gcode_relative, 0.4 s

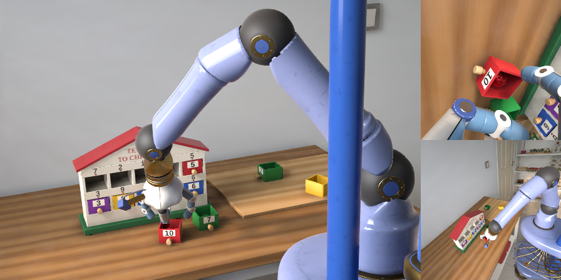R 401 329 59, 39 -16 -91, 84 -34 42, 66, tips 0 29 102, 41 23 147, -41 23 147. Base. Camera -856 625 683, 90 -29 -32, -32 -95 -5

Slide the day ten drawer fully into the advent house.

G91 G1 X0.0 Y0.4 Z-25.4 A-0.5 B-0.2 C0.5 S66.1
